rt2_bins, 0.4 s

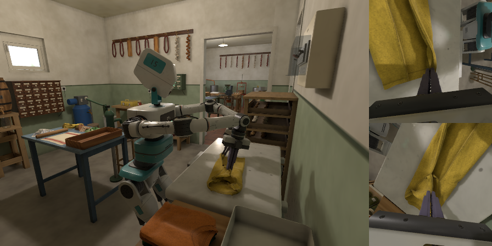R 552 -119 930, -17 -9 -98, 90 38 -19, 4. L 486 161 889, -40 0 -92, -92 1 40, 3. Base. Camera 640 -1013 1388, -34 91 -24, 94 35 -1

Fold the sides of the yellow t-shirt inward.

0 144 128 106 129 132 156 245 132 128 121 128 139 128 243 128 128 128
